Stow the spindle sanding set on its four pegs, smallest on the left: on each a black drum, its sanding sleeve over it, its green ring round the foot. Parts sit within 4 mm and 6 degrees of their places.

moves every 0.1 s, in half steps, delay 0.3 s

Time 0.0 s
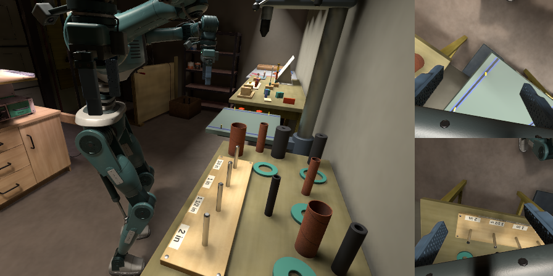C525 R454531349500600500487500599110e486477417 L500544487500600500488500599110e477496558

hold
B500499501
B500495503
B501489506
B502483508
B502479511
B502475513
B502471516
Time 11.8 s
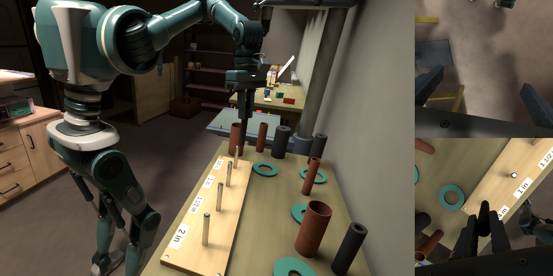C525 R529551400508599488415500447017e495475472 L434544515499600500420500560110e374497559

hold
hold
R500502500
R498512501
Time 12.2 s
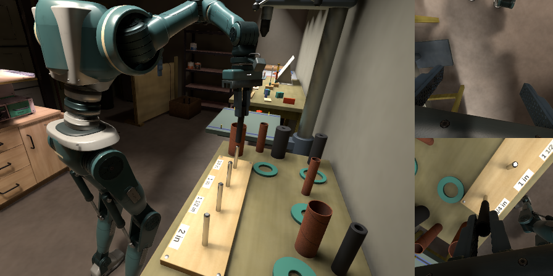C525 R528552403507599489415500447017e492475474 L434544515499600500420500560110e374497559

R498522501
R500520500
R500514500
R500516500
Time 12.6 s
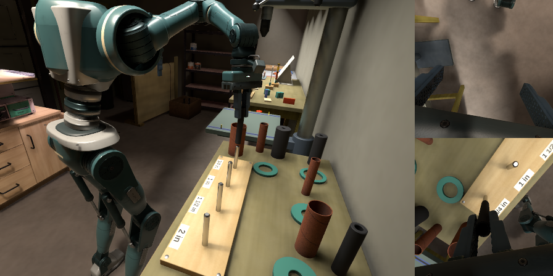C525 R527554403507599489415500447017e493476474 L434544515500600500420500560110e374497559

R500524500
R500544500
R500560500498500501508
R500562500
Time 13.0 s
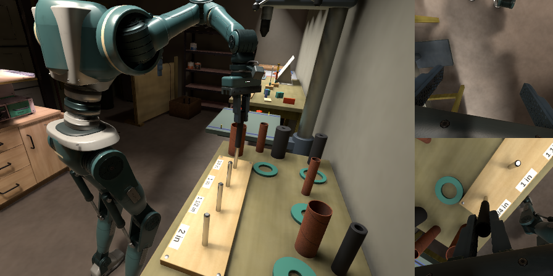C525 R528557403508599489415501447018e494478474 L434544515500600500420500559110e374497559

R500560500500498500500
R500550500
R500536500500500500508
R500522500
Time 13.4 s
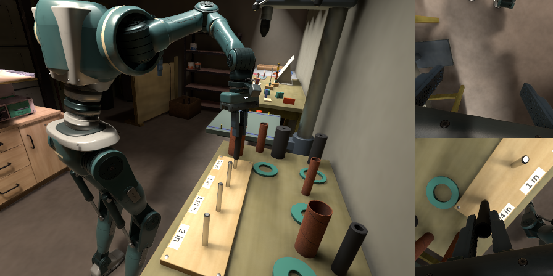C525 R527571403507599488415500447019e499485473 L434544515500600500420500560110e374497559

R500512500
R500506500
hold
hold
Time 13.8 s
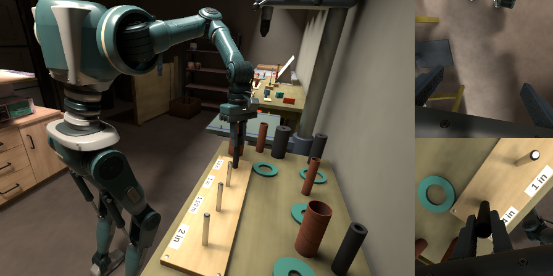C525 R527576403507599488415500447019e500489473 L434544515500600500420500560110e374497559

R500500500502500499510
R500500500502500499509
R500500500500500500500
hold
R500486500
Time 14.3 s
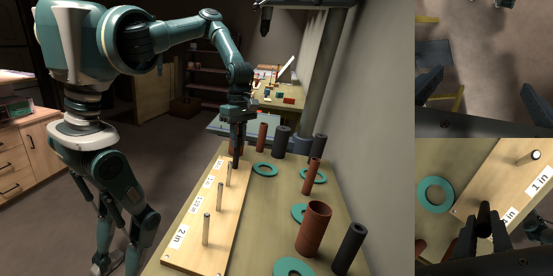C525 R527577403508599488415500447023e501489473 L434544515500600500420500560110e374497559

R500460500
R505438488
R517430467499500498500
R532448440497500499503
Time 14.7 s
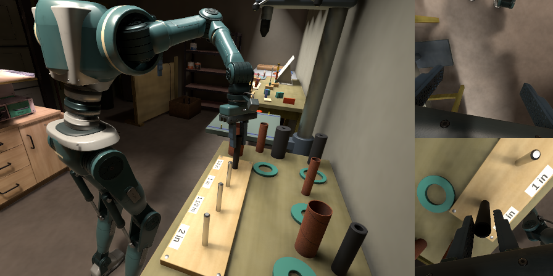C525 R528574403508599488415500447028e499486473 L435544515499600500420500560110e374497559

R543480416496500499500
R551500402495500497503
R554506397495500497500
R552506398495500497500
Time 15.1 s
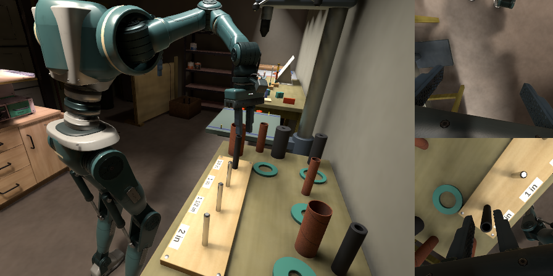C525 R532562394509599487416500446031e506483465 L434544515500600500420500560110e374497559

R553506400495500497500
R553506400495500497504
R554506397494500495500
R554504397494500495500
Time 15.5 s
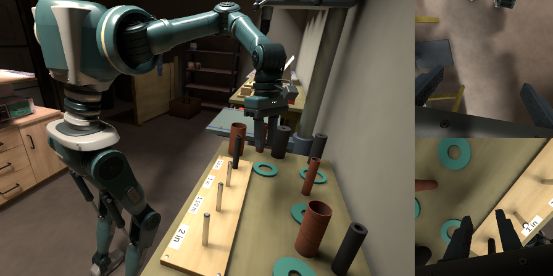C525 R542563374510598485415500447034e516486452 L434544515500600500420500560110e374497559

R553504400494500495500
R553506400494500495505
R553508402494500495500
R549508409494500495500
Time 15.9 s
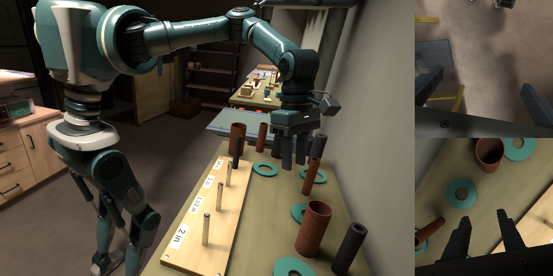C525 R555564350512597481415500447038e526492427 L434544515500600500420500560110e374497559

R545506421
R537508436497500497500
R532512446
R522510464499500498503
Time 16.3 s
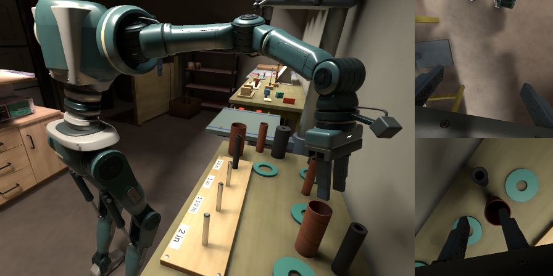C525 R565566329514596478415500447043e527498406 L434544515500600500420500560110e374497559

R510504484
R504500499
hold
hold
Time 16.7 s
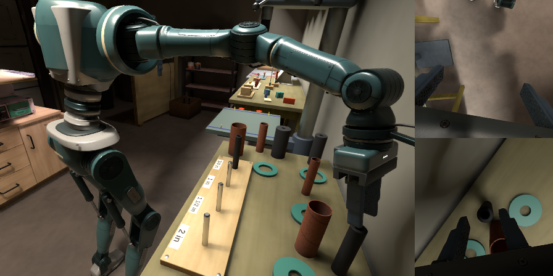C525 R571568319514596477415500447046e525502396 L434544515500600500420500560110e374497559

hold
hold
R499514498500500500497
R499530498500500500496
R499542496500500500497
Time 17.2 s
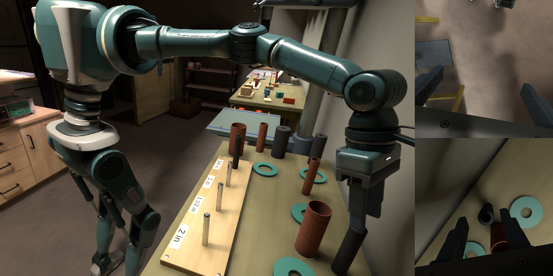C525 R571568319515596477415500447046e525502396 L434544515500600500420500560110e374497559

R499546498
R500538500498500501497
R500526500
R500514500
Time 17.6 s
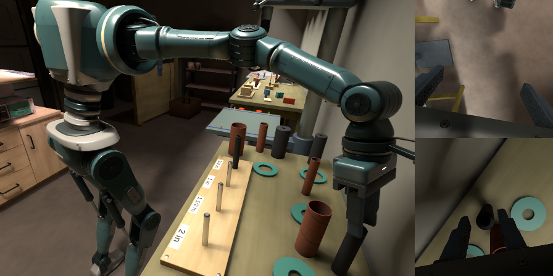C525 R571574319515596477415500447040e524505394 L434544515500600500420500560110e374497559

R500508500
hold
hold
R500500500502500499497
